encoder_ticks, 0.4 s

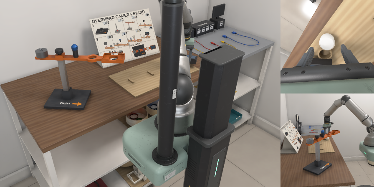R joints 32 43 -23 89 20 52 -14, 429 -428 100, 0 0 -100, 74 67 0, 70. Torso joints 492. Base. Camera -552 616 809, 66 -50 -56, -61 -79 -1
2411,2537,1784,3061,2271,2640,1890,70,492,0,0,2048

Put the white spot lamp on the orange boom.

2414,2576,1785,3068,2303,2603,1866,70,492,0,0,2048
